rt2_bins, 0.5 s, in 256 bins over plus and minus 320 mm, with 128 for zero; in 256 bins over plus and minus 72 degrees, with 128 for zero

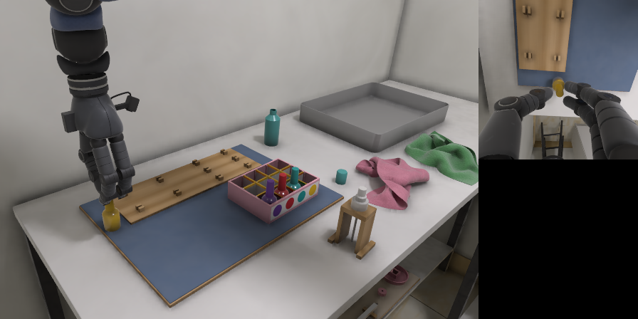R 706 338 98, -5 -1 -100, -92 -39 5, 19, tips 0 -21 177, 15 20 178, -15 20 178. Camera 65 333 486, 82 -32 -48, -35 -93 3

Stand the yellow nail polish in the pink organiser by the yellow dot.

0 128 128 123 128 128 128 246 128 131 128 128 125 128 128 125 128
